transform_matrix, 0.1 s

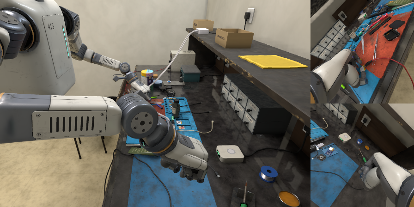R 462 -313 155, 0 8 -100, 98 21 1, 0, tips 21 44 80, 17 47 124, 6 44 74, -10 41 66, -22 39 60. L 344 302 8, 9 -8 -99, -83 55 -12, 15, tips 17 -26 106, 17 -69 108, 6 -43 74, -10 -40 66, -22 -39 60. Camera 389 -630 506, 2 89 -46, 100 -2 1
right matrix: -0.208 0.978 -0.004 0.462 0.975 0.208 0.080 -0.313 0.080 0.013 -0.997 0.155; gripper: 0.000; thumb: 0.021 0.044 0.080; index: 0.017 0.047 0.124; middle: 0.006 0.044 0.074; ring: -0.010 0.041 0.066; little: -0.022 0.039 0.060
left matrix: -0.552 -0.829 0.093 0.344 -0.834 0.547 -0.078 0.302 0.013 -0.121 -0.993 0.008; gripper: 0.015; thumb: 0.017 -0.026 0.106; index: 0.017 -0.069 0.108; middle: 0.006 -0.043 0.074; ring: -0.010 -0.040 0.066; little: -0.022 -0.039 0.060

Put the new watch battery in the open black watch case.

right index: 0.017 0.048 0.125; middle: 0.006 0.044 0.075; little: -0.022 0.038 0.060
left matrix: -0.552 -0.829 0.094 0.344 -0.834 0.546 -0.077 0.302 0.012 -0.121 -0.993 0.002; gripper: 0.016; thumb: 0.017 -0.025 0.106; index: 0.017 -0.068 0.108; little: -0.021 -0.039 0.060
